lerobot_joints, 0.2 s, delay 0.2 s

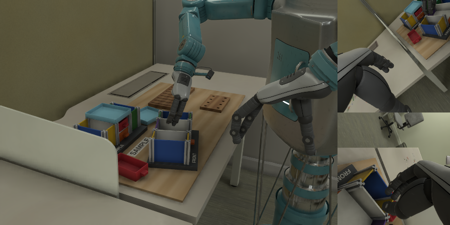R joints 94 36 -111 116 43 -33 20, 454 -28 887, 33 2 -94, 17 98 8, 13, tips 15 32 124, 24 60 126, 7 61 126. L joints 51 119 -52 139 106 -35 -8, 329 362 1022, 0 0 -100, -87 50 0, 96, tips 15 12 123, 21 -106 124, 4 -106 125. Torso joints 295. Base. Camera 561 808 1278, -11 -91 -40, -99 11 2
{"right_j1.pos": 93.9, "right_j2.pos": 35.5, "right_j3.pos": -110.9, "right_j4.pos": 116.2, "right_j5.pos": 43.0, "right_j6.pos": -32.8, "right_j7.pos": 20.0, "right_grip.pos": 14, "right_thumb_x.pos": 15.0, "right_thumb_y.pos": 32.5, "right_thumb_z.pos": 124.2, "right_index_x.pos": 24.0, "right_index_y.pos": 60.4, "right_index_z.pos": 125.8, "right_middle_x.pos": 6.6, "right_middle_y.pos": 60.7, "right_middle_z.pos": 125.7, "left_j1.pos": 51.3, "left_j2.pos": 119.3, "left_j3.pos": -51.6, "left_j4.pos": 138.7, "left_j5.pos": 106.3, "left_j6.pos": -35.3, "left_j7.pos": -8.2, "left_grip.pos": 100, "left_thumb_x.pos": 15.2, "left_thumb_y.pos": 12.0, "left_thumb_z.pos": 123.1, "left_index_x.pos": 21.2, "left_index_y.pos": -105.7, "left_index_z.pos": 124.2, "left_middle_x.pos": 4.1, "left_middle_y.pos": -106.2, "left_middle_z.pos": 125.3, "t1.pos": 294.7, "forward.pos": 0.0, "left.pos": 0.0, "turn_left.pos": 0.0}

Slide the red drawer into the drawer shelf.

{"right_j1.pos": 97.6, "right_j2.pos": 36.0, "right_j3.pos": -110.7, "right_j4.pos": 118.0, "right_j5.pos": 47.3, "right_j6.pos": -33.7, "right_j7.pos": 19.1, "right_grip.pos": 14, "right_thumb_x.pos": 14.9, "right_thumb_y.pos": 32.3, "right_thumb_z.pos": 124.2, "right_index_x.pos": 24.5, "right_index_y.pos": 61.0, "right_index_z.pos": 125.8, "right_middle_x.pos": 6.6, "right_middle_y.pos": 60.8, "right_middle_z.pos": 125.7, "left_j1.pos": 51.3, "left_j2.pos": 119.2, "left_j3.pos": -51.6, "left_j4.pos": 138.7, "left_j5.pos": 106.3, "left_j6.pos": -35.3, "left_j7.pos": -8.2, "left_grip.pos": 100, "left_thumb_x.pos": 15.2, "left_thumb_y.pos": 12.0, "left_thumb_z.pos": 123.1, "left_index_x.pos": 21.2, "left_index_y.pos": -105.7, "left_index_z.pos": 124.2, "left_middle_x.pos": 4.1, "left_middle_y.pos": -106.2, "left_middle_z.pos": 125.3, "t1.pos": 294.7, "forward.pos": 0.0, "left.pos": 0.1, "turn_left.pos": 0.0}
